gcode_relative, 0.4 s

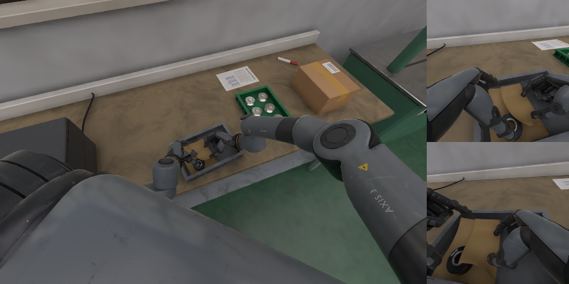R 450 195 841, -51 43 -74, 72 69 -10, 24, tips 16 18 124, 26 74 125, 6 44 75, -13 40 67. L 381 251 885, 41 -31 -86, -54 -84 5, 68, tips 16 11 122, 29 -103 125, 6 -44 75, -13 -41 66. Camera 112 28 1544, 47 21 -86, 41 -91 0

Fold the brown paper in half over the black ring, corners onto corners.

T1 G91 G1 X0.0 Y0.0 Z0.0 A0.0 B0.0 C0.0 S24.5
T2 G91 G1 X3.9 Y0.2 Z4.5 A0.0 B0.0 C0.0 S68.0
